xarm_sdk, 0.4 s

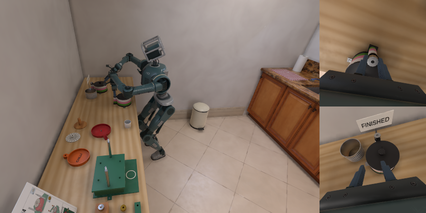R 471 -322 949, 68 -16 -71, -22 -98 0, 46. L 426 -45 904, 0 -1 -100, -10 -100 1, 29. Base. Camera 649 1483 1769, -36 -76 -55, -92 39 7
right.set_servo_cartesian([470.6, -322.3, 948.8, 179.7, -44.4, -12.5])
right.set_gripper_position(357)
left.set_servo_cartesian([426.1, -45.1, 904.1, 179.5, 0.0, -5.6])
left.set_gripper_position(224)
base.move(0.0, 0.0, 0.0)

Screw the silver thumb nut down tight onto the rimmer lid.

right.set_servo_cartesian([470.8, -322.2, 948.8, 179.7, -44.4, -12.5])
left.set_servo_cartesian([426.5, -44.4, 902.0, 179.9, -0.3, -54.9])
left.set_gripper_position(0)
